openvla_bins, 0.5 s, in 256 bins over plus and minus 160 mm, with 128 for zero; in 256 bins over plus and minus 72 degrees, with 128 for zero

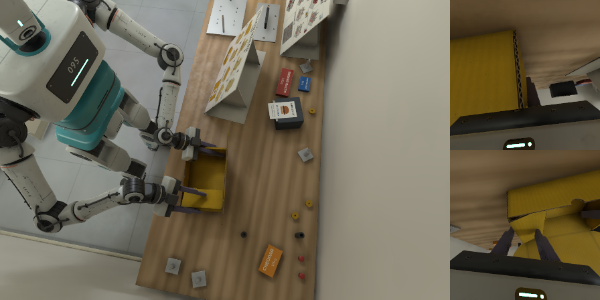R -95 199 943, 73 29 62, 31 -95 8, 55. L -17 11 1064, 83 24 51, 7 -94 33, 9. Base. Camera 1815, -4 -34 -94

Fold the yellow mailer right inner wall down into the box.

163 134 146 102 132 105 109 128 128 128 128 128 128 16 128 128 128
